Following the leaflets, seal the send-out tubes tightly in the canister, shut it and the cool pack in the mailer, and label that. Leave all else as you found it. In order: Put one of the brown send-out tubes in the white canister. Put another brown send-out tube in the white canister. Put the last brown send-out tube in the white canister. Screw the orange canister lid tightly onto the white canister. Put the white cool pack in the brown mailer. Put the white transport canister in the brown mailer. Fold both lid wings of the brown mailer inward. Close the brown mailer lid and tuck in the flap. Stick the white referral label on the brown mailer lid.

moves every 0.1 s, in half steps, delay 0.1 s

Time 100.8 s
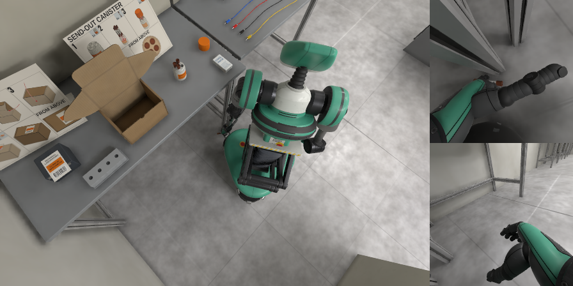C571 R622897451437575520538507592085t515497624i521596626m504597626r488597622l472597606e655806356 L547946429553580473563441449095t623493535i521420625m504347602r485373612l479461560e542810417

Lm502504505
Lm501511510
hold
hold
hold
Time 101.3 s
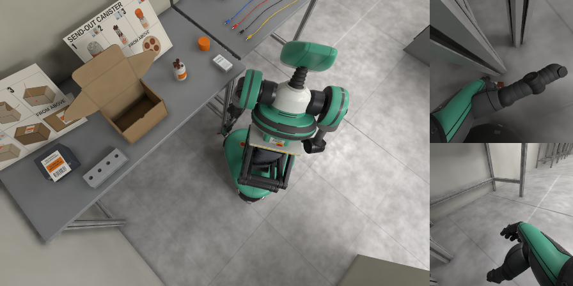C571 R622897451437575520538507592085t515497624i521596626m504597626r488597622l472597606e655806356 L546946429552581474564443449093t623493535i521420625m505351607r485373612l479461560e542810417

hold
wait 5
L506498498
L504498499e480500489
L504496499m500508507e477500485
Le474500482
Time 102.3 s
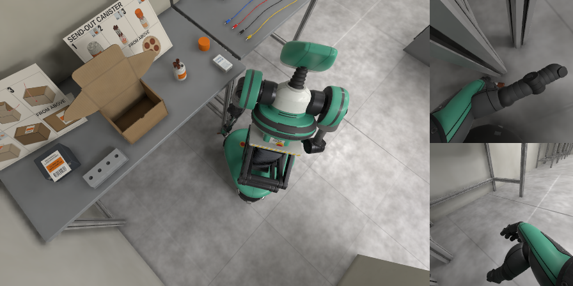C571 R622897451437575520538507592085t515497624i521596626m504597626r488597622l472597606e655806356 L545946429551582475565444448092t623493535i521420625m505353609r485373613l479461560e542811417

Lr500499499
Lr501498499e472500481
hold
Lr501497499
hold
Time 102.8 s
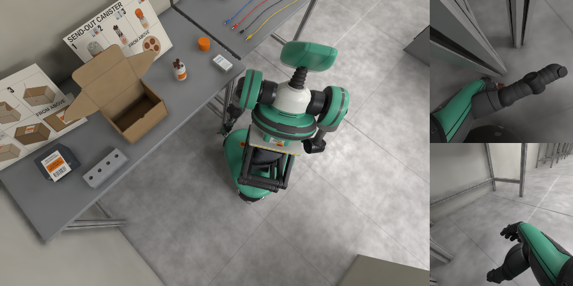C571 R622897451437575520538507592085t515497624i521596626m504597626r488597622l472597606e655806356 L545946429551582475565444448092t623493535i521420625m505353608r485373613l479461560e542811416

hold
Lr502499498
Lr502498497
L505496497494500491500r502497497e471500477
L501498498497500497500r502499498e473500470
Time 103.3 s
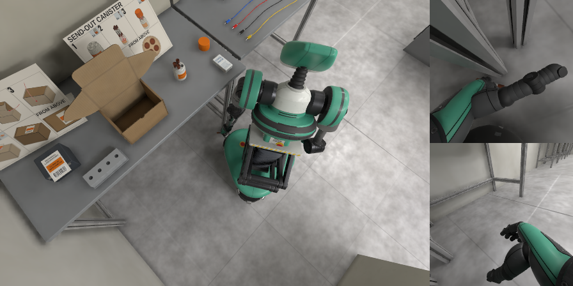C571 R622897451437575520538507592085t515497624i521596626m504597626r488597622l472597606e655806356 L545946429551583475565444448092t623493535i521420625m505353609r485372611l479461560e542811416

L500498500499500498500r502500500e475500467
L501496502499500496500r502502502e472500466
Lr502503504e470498467
L502492501r502504504
Lr501503503
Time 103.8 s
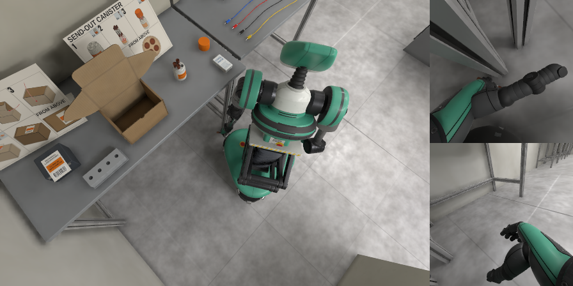C571 R622897451437575520538507592085t515497624i521596626m504597626r488597622l472597606e655806356 L545947429549584476566447448091t623493535i521420625m506355610r486374614l479461560e540811413

L504492499m499504504r500500499
L504492499m500506506r498496496
L504490499m500508506
L502490499m500508506r498494495
L499490498m499507504r500493494
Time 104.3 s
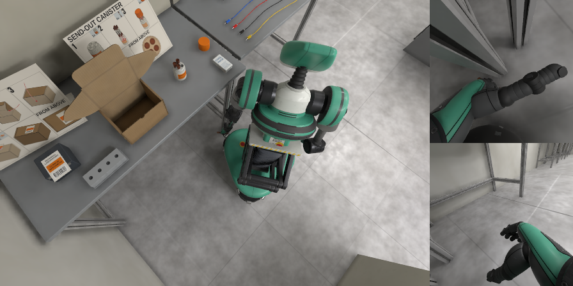C571 R622897451437575520538507592085t515497624i521596626m504597626r488597622l472597606e655806356 L546946429550583475565445448088t623493535i521420625m507361616r483373613l479461560e537811407

L500490500m499504503r502494495
L499490498r505497499
L500492500r502503503
Lr500505505
L500498500
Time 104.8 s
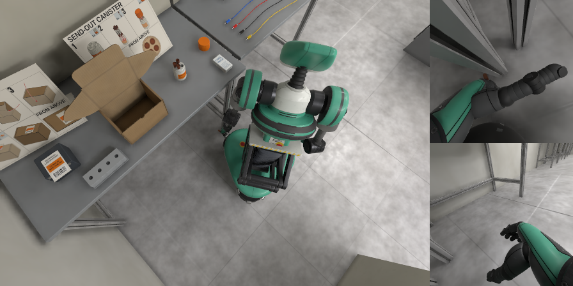C571 R622897451437575520538507592085t515497624i521596626m504597626r488597622l472597606e655806356 L545944429551582475565444448085t623493535i521420625m506366619r486369610l479461560e534810402

Lr499502502
hold
L500498500r500501500
L501482496
L499468490498504501500
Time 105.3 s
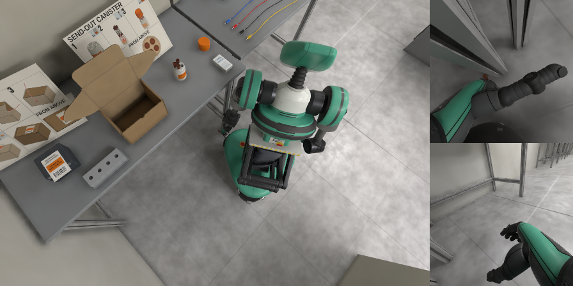C571 R622897451437575520538507592085t515497624i521596626m504597626r488597622l472597606e655806356 L546942429551582475565444448085t623493535i521420625m506366619r485373613l479461560e533810400

L493468483493514504500
L492480479485526504500e468490490
L491490473479534506500e470494512
L491492473479534506500
L491494473479534506500
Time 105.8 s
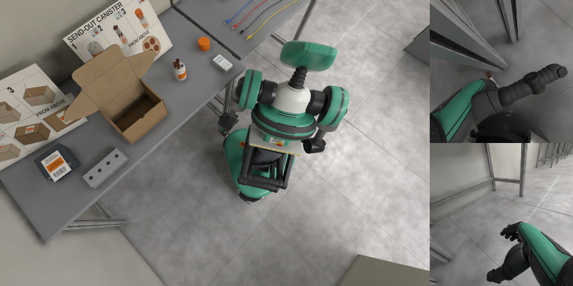C571 R622897451437575520538507592085t515497624i521596626m504597626r488597622l472597606e655806356 L543937423540580455556440443085t623493535i521420625m506366619r485373612l479461560e527807395

L491494473478534504500
L491496473478534504500
L491496475481530505500
L496496485488520503500
hold
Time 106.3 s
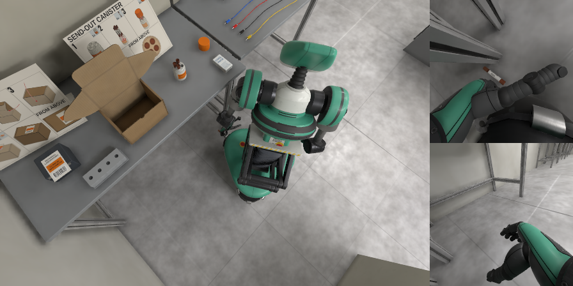C571 R622897451437575520538507592085t515497624i521596626m504597626r488597622l472597606e655806356 L541936416523572435544433441085t623493535i521420625m506366619r485373612l479461560e525808399

hold
hold
Li500489500m498503501r502513507
Li500486499m498502500r501513507
Li501486499r500514506
Li502486497m499503500r497514505
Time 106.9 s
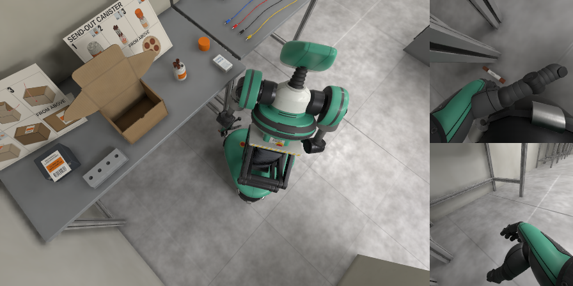C571 R622897451437575520538507592085t515497624i521596626m504597626r488597622l472597606e655806356 L541936416522572434543432440090t623493535i521408625m504368620r487384619l479461560e525808399

Li502486497m500504501r495515504
Li501486496m500505501r497515503
Li501486495m500504501r499515502
Li501487494r501514501
Li501487493r502514501
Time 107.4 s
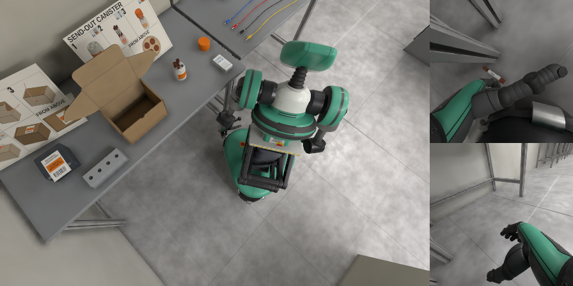C571 R622897451437575520538507592085t515497624i521596626m504597626r488597622l472597606e655806356 L541936416522572434543432440096t623493535i524386619m504374621r482408624l479461560e525808399

Li501487493r502514500
Li501488492r502514499
Li501488491r502514498
Li501491492r502514497
Li501491491r502513496 B498501496
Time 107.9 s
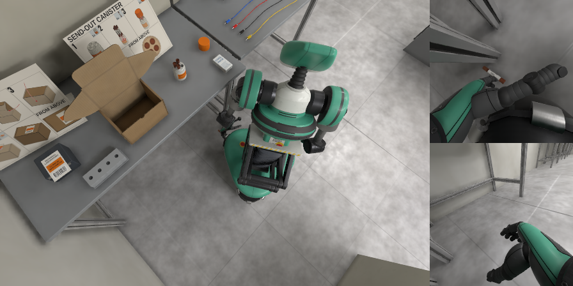C571 R622897451437575520538507592085t515497624i521596626m504597626r488597622l472597606e655806356 L541936416522572434543432440096t623493535i525366607m504375621r486430623l479461560e525808399

Li501493492r502513496 B490504483
Li501494494r502513495 B480510465
Lr502512495 B470515448
Lr502512495 B465518437
Li500500499r502512494 B462520431
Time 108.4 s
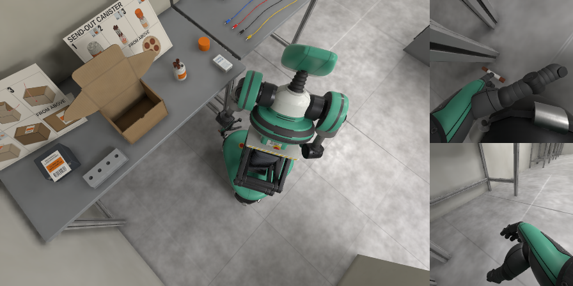C571 R625897440440575527548507588085t515497624i521596626m504597626r488597622l472597606e646806339 L540936414515572432537433436096t623493535i527356597m504375621r487440620l479461560e523807398

Li500499498r502512494 B463520432
Li500500499 B466517440
Lr501512494 B474512454
Li500501501r501512494 B484507471
Lr502512494
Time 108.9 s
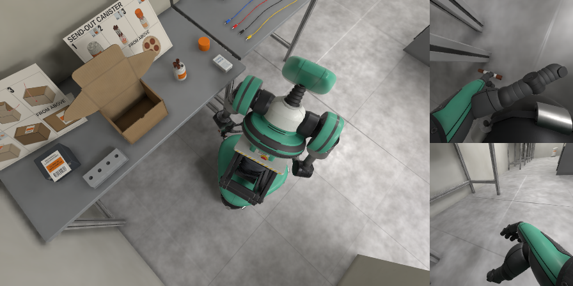C571 R628897419446575538564507577085t515497624i521596626m504597626r488597622l472597606e632806319 L539936411501572431524433430096t623493535i527356596m504375621r487444618l479461560e520807398

hold
Lr502511494
hold
hold
Lr503511494
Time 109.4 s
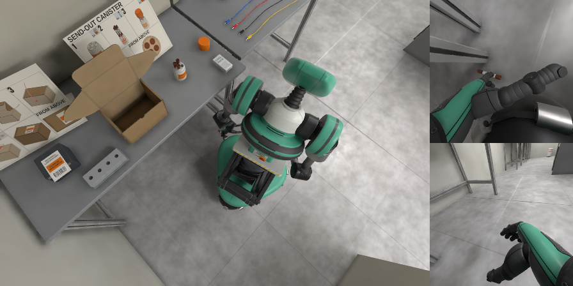C571 R628897417447575539565507576085t515497624i521596626m504597626r488597622l472597606e630806317 L539936410500572431522433429096t623493535i527357597m504375621r486445617l479461560e520807398

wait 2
Lr502511493
hold
L500500500500500500500
L505512497501500498500
L510528491503500497500r500511493
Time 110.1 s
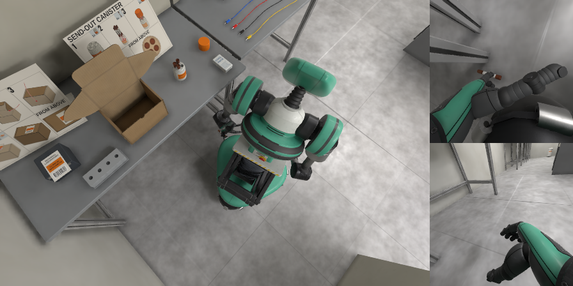C571 R628897417447575539565507576085t515497624i521596626m504597626r488597622l472597606e630806317 L538937411500573431521433429096t623493535i527357597m504375621r489450613l479461560e521808399

L513536486501500496500r500510493
L517534485r501510492
L512532484499498498500r501509492
L512526482r500508491
L514516484r501507491
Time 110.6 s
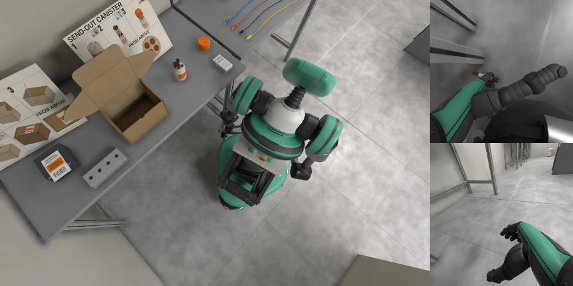C571 R628897417447575539565507576085t515497624i521596626m504597626r488597622l472597606e630806317 L538944411501573432520433429096t623493535i527357597m504375621r490462597l479461560e534810407

Lr501507491
L513504488r501506491
Lr501506491
Lr501505491
Lr501505491
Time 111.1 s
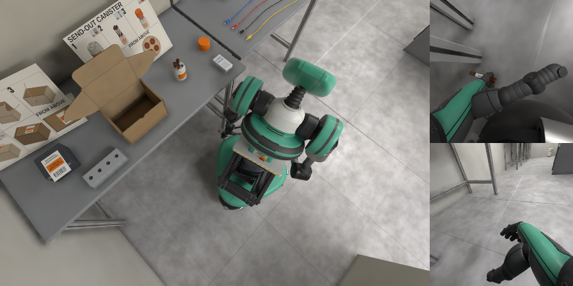C571 R628897417447575539565507576085t515497624i521596626m504597626r488597622l472597606e630806317 L540945410502573432519433429096t623493535i527357597m504375621r490465586l479461560e537811408

Lm500495498r501504491
Lm501493497r501503491
Lm501492497r500503491
Lm502492496r500501492
Lm503490495r500500494
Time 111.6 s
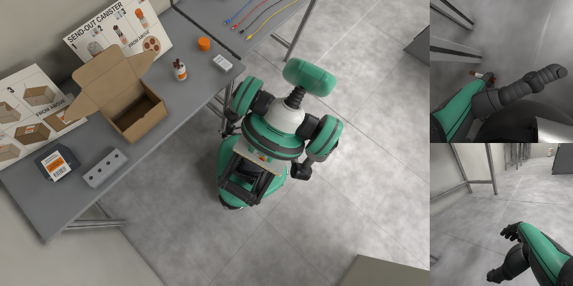C571 R628897417447575539565507576085t515497624i521596626m504597626r488597622l472597606e630806317 L540945410501574433521434427096t623493535i527357597m503374621r491470572l479461560e537811407

Lm503488493r500498496
Lm503487492r500498497
Lr500498497
Lm502487493
Lm501489494
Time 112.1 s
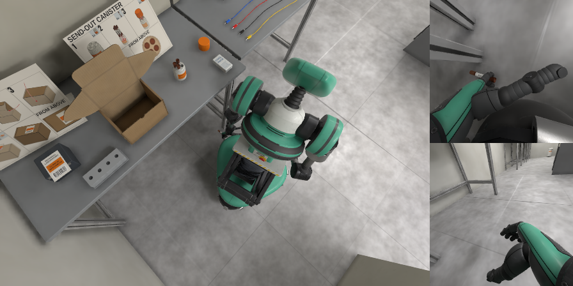C571 R628897417447575539565507576085t515497624i521596626m504597626r488597622l472597606e630806317 L540945409501575433521435427096t623493535i527357597m505374620r491467566l479461560e537811407

Lm500490495
Lm499490495
Lm499491496
Lm499492497
Lm499493497
L499496496496502499500m500493497
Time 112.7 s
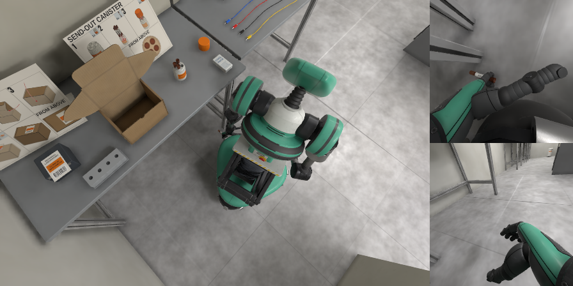C571 R628897417447575539565507576085t515497624i521596626m504597626r488597622l472597606e630806317 L540945410501575433521435427096t623493535i527357597m503374620r491467566l479461560e537811407

L498494492496506499500m501493497
Lm502493497
Lm502494497
Lm502495498
Lm502496499
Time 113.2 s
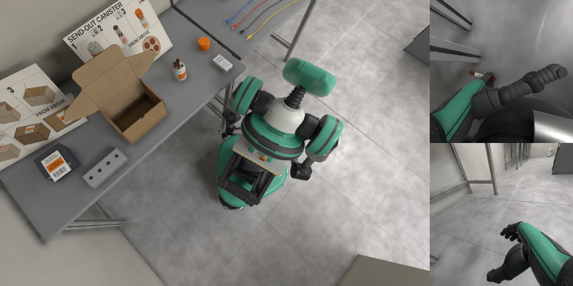C571 R628897417447575539565507576085t515497624i521596626m504597626r488597622l472597606e630806317 L540945409499573432519433428096t623493535i527357597m504370619r491467566l479461560e535811406

Lm502497500
Lm502498500
L501498498m501499499
Lm501498497
Lm501495495
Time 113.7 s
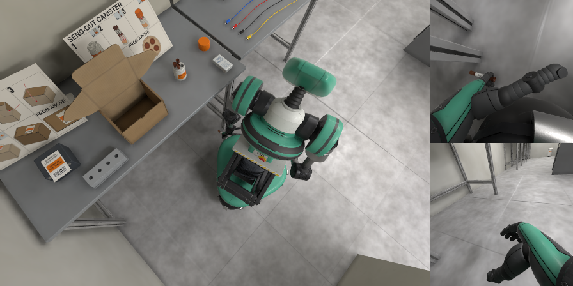C571 R628897417447575539565507576085t515497624i521596626m504597626r488597622l472597606e630806317 L540944409499574432519434428096t623493535i527357597m505370619r491467566l479461560e534811405

Lm500500499
Lm499502501
Li500500501m498505504
Lm499503502
Lm500493497
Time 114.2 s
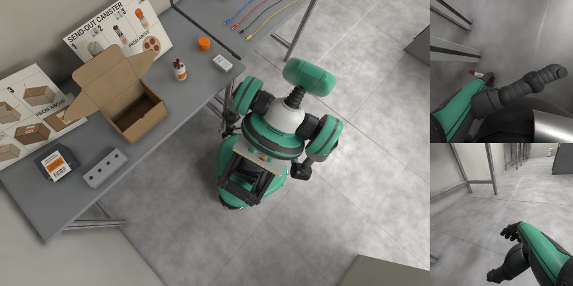C571 R628897417447575539565507576085t515497624i521596626m504597626r488597622l472597606e630806317 L540944409499573432518433428096t623493535i527356597m503372620r491466566l479461560e534810405

Lm501491495
Li500500499m501492496
Lm501491495
Li500500499m502490493
Lm502487491
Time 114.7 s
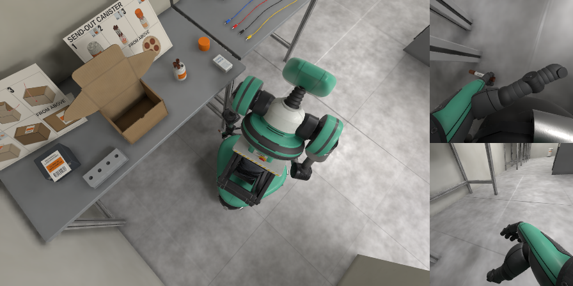C571 R628897417447575539565507576085t515497624i521596626m504597626r488597622l472597606e630806317 L540944409499573432519433428096t623493535i527357596m504367618r491466566l479461560e534810405

hold
Lm503487491
Li500500501
L500502500
hold
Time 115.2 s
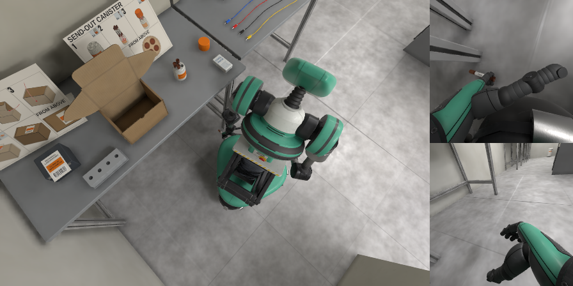C571 R628897417447575539565507576085t515497624i521596626m504597626r488597622l472597606e630806317 L540944409499573432519433428096t623493535i527356596m504367618r491466566l479461560e534810405

hold
Lm502487491
Lm501487491
L500498500m501487491
L500494500m500488491
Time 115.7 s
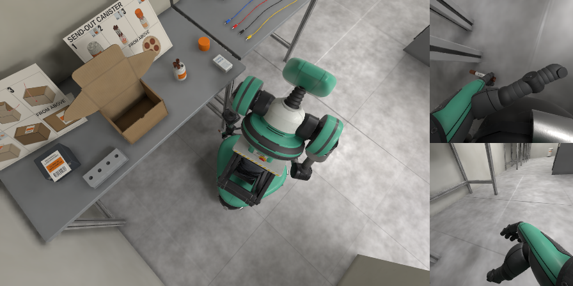C571 R628897417447575539565507576085t515497624i521596626m504597626r488597622l472597606e630806317 L540944409499574433519434427096t623493535i527356597m505367619r491466566l479461560e534810405

L500488500m500489492
L500484500i499500499m500493494
L496480501i498498497m501498496
L497478503i498500499m500502500
L495478503i500501501m500506504
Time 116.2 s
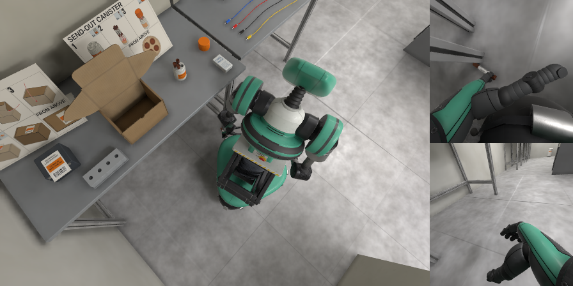C571 R628897417447575539565507576085t515497624i521596626m504597626r488597622l472597606e630806317 L539940409499573432519433428096t623493535i526355595m504356610r491467566l479461560e525809400

L495478505m500505505
L495482503m500504504
hold
L500496500
hold
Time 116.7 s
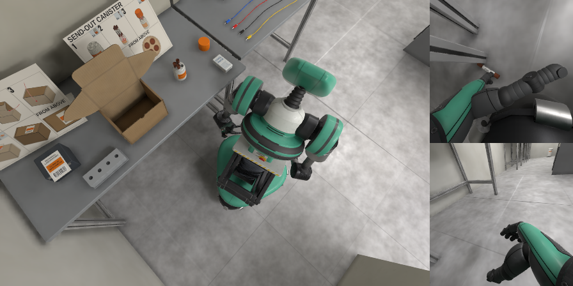C571 R628897417447575539565507576085t515497624i521596626m504597626r488597622l472597606e630806317 L539937410499573432519433428096t623493535i527357597m504362615r491467566l479461560e520808398

hold
Lm500495497
hold
L500500500
hold
hold
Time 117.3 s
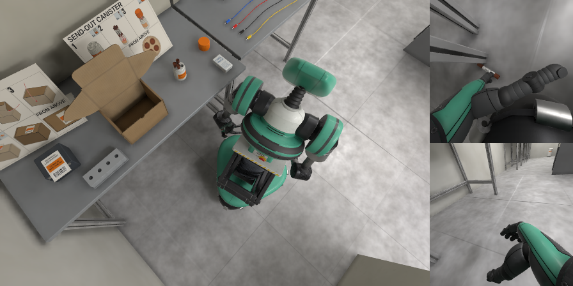C571 R628897417447575539565507576085t515497624i521596626m504597626r488597622l472597606e630806317 L539937410499573432519433428096t623493535i527357597m504357612r491467566l479461560e520808398

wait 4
L504506499497502505500
L510512497496504509500
L514514496495506512500
L512512497495506512500
L506508500496506509500
hold
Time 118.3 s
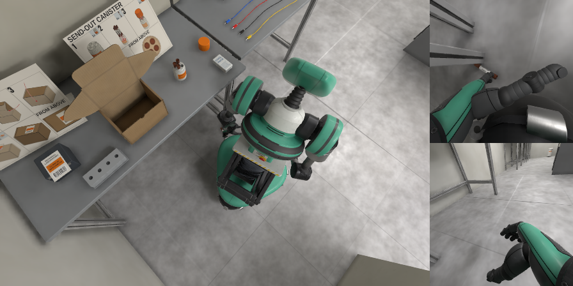C571 R628897417447575539565507576085t515497624i521596626m504597626r488597622l472597606e630806317 L541940409491570429521432430096t623493535i527357597m504357612r491467566l479461560e529810402

hold
hold
L500504500
L500506500
L502508499
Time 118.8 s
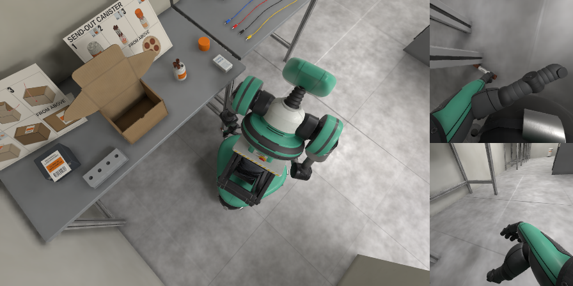C571 R628897417447575539565507576085t515497624i521596626m504597626r488597622l472597606e630806317 L541940409490570429521432430096t623493535i527357597m504357612r491467566l479461560e531810403

L499508498
L500510500
L498510501
L500510500
L498508501
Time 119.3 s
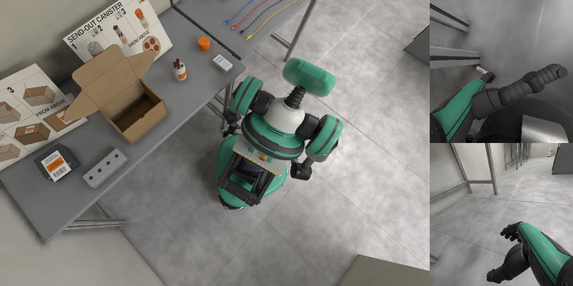C571 R628897417447575539565507576085t515497624i521596626m504597626r488597622l472597606e630806317 L541943409490570429521432430096t623493535i527357596m504357612r491467566l479461560e537811407

Li499501501
L497502497i497502503m501500499
L497500497i496504505m501499497
L497500497498498501500i494504505m502498497
Li493504504m503497497
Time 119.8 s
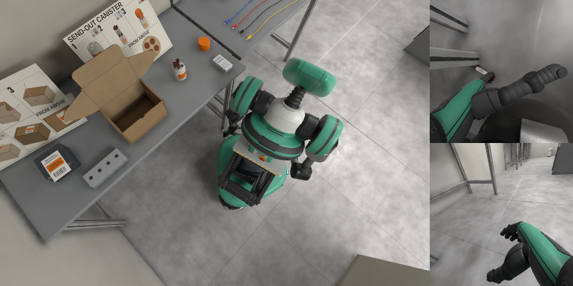C571 R628897417447575539565507576085t515497624i521596626m504597626r488597622l472597606e630806317 L541944410490571430521433429096t623493535i528357597m503359612r491467566l479461560e539811408

Li492503504m504496497
L495496497i491503503m506498500
L495490497m507500502
L495486497i491499498m508501502
L499486496i492496494m510498499
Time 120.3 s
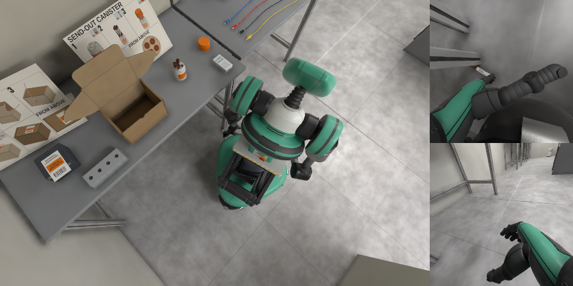C571 R628897417447575539565507576085t515497624i521596626m504597626r488597622l472597606e630806317 L540943410490571430521433429096t623493535i525359600m503360614r491467566l479461560e537811406

L502486499i496496494m510495495
L502486501i503496495m506495494
L500488500i507496495m499495495
Li505496495m495500499
Li503498497m494502502
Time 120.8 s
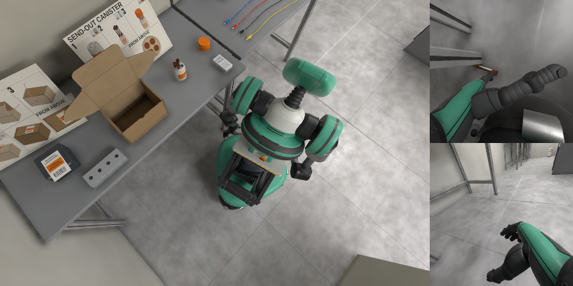C571 R628897417447575539565507576085t515497624i521596626m504597626r488597622l472597606e630806317 L541940409490570429521432430096t623493535i526354595m510354609r491467566l479461560e530810403

Li501500500
Li500502502
Li499503503m499501501
Li499502503
Lm500496497
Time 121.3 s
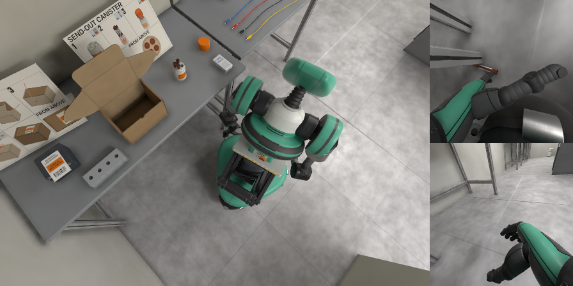C571 R628897417447575539565507576085t515497624i521596626m504597626r488597622l472597606e630806317 L541940409490570429521432430096t623493535i527356596m504357612r491467566l479461560e530810402

L500500500i500501501
Li500500499
Li500500499
Li501500500
hold
Li500500501
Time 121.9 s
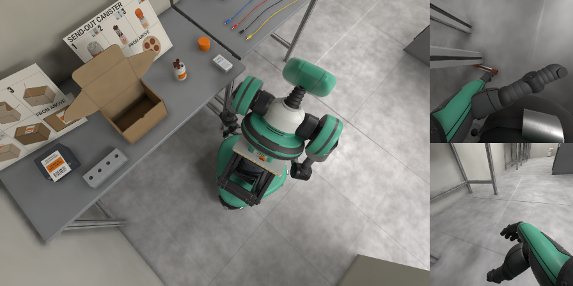C571 R628897417447575539565507576085t515497624i521596626m504597626r488597622l472597606e630806317 L541940409490570429521432430096t623493535i527356596m504353609r491467566l479461560e530810402

hold
hold
Li500499499
Li500499498
hold
Li500498497
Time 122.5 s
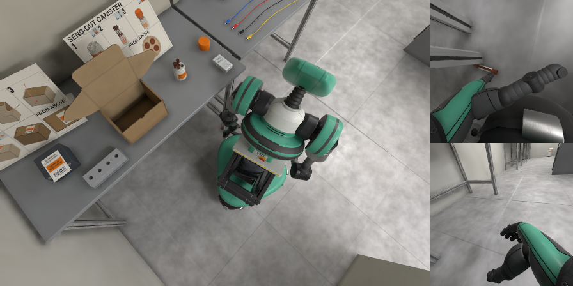C571 R628897417447575539565507576085t515497624i521596626m504597626r488597622l472597606e630806317 L541940409490570429521432430096t623493535i527357598m504353609r491467566l479461560e530810402

hold
L502496501499496498500
L509490504499490498500
L515488508501484496500
L522492511501476496500
L522498513500474494500
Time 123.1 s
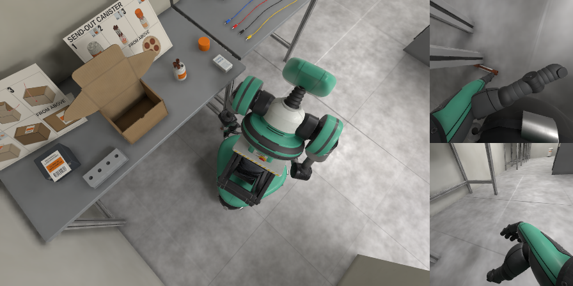C571 R628897417447575539565507576085t515497624i521596626m504597626r488597622l472597606e630806317 L543938410497570429525432431096t623493535i527356596m504353609r491467566l479461560e528810401

L526502512500474494500
L519506509501480496500
L509510504501488498500
L502510501
L500506500
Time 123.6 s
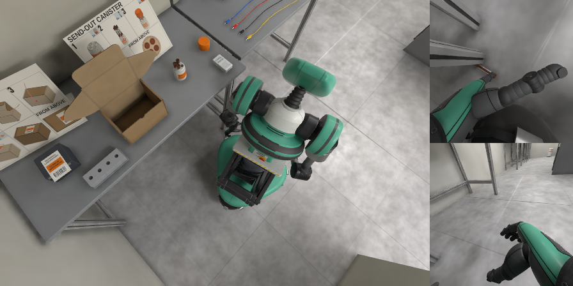C571 R628897417447575539565507576085t515497624i521596626m504597626r488597622l472597606e630806317 L548940413512571430534431436096t623493535i527356596m504353609r491467566l479461560e532810403

hold
hold
hold
L500504500
L500506500
L501508502
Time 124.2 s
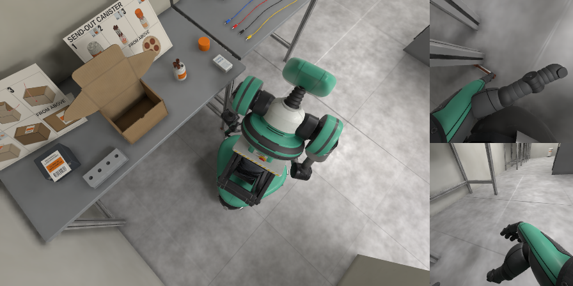C571 R628897417447575539565507576085t515497624i521596626m504597626r488597622l472597606e630806317 L548941413512571430534431436096t623493535i527356596m504353609r491467566l479461560e533810404

L499508502
L499510504
L498508501i501496495
L500506500
Li498496494m501500499
